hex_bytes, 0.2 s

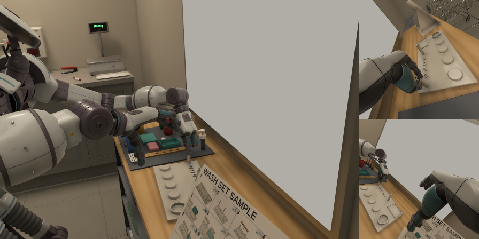R -88 413 887, 34 88 32, 65 -47 60, 119, tips 21 -14 152, 30 130 154, 6 130 155. L 1 677 1367, 2 100 -2, -45 3 89, 0, tips 15 -45 153, 29 -74 155, 9 -55 87. Base. Camera 762, -2 36 93, 100 5 0

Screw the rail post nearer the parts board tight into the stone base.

8008008008008008000008008008008008008008008008007FE801807800800800FFF7F37EC7FE803812802800800800800800800
